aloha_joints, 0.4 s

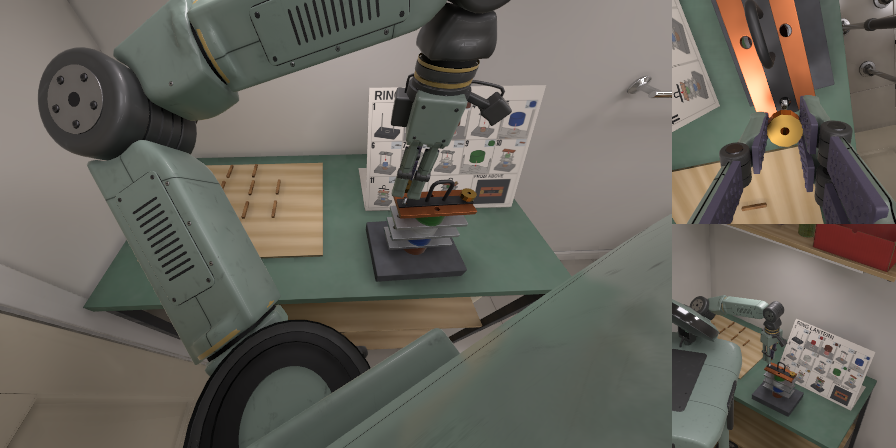R joints -16 118 56 115 50 105 16, 424 -271 229, 0 -1 -100, -78 62 -1, 23. Torso joints 617. Base. Head -27 52. Camera 223 -34 480, 55 -28 -79, -45 -89 0
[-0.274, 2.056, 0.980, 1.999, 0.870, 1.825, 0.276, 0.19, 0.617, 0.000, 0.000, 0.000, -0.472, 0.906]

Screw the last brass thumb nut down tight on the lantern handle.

[-0.246, 2.023, 0.983, 2.015, 0.894, 1.835, 0.244, 0.11, 0.617, 0.000, 0.000, 0.000, -0.471, 0.906]
